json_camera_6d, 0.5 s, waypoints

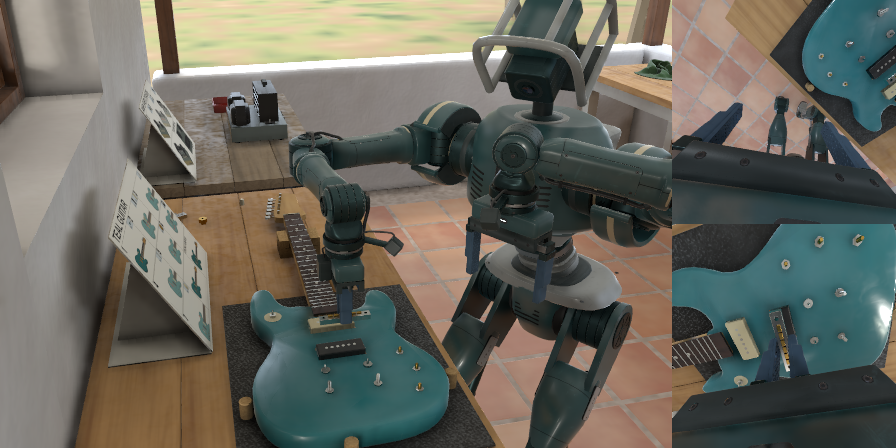R 15 156 1141, 1 91 42, 18 41 -89, 13. L 257 84 999, 2 91 42, -67 -30 68, 110. Base. Camera 745, -2 -91 -42
{"right": {"position": [0.015, 0.156, 1.141], "rotation": [0.984, -0.087, 0.156, 0.178, 0.411, -0.894], "gripper": 0.013}, "left": {"position": [0.257, 0.084, 0.999], "rotation": [-0.744, 0.290, -0.602, -0.668, -0.303, 0.680], "gripper": 0.110}, "base": [0.000, 0.000, 0.000]}

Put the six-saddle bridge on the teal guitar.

{"right": {"position": [0.019, 0.206, 1.108], "rotation": [0.981, -0.089, 0.174, 0.195, 0.404, -0.894], "gripper": 0.000}, "left": {"position": [0.257, 0.084, 0.999], "rotation": [-0.744, 0.291, -0.601, -0.668, -0.303, 0.680], "gripper": 0.110}, "base": [0.000, 0.000, 0.000]}
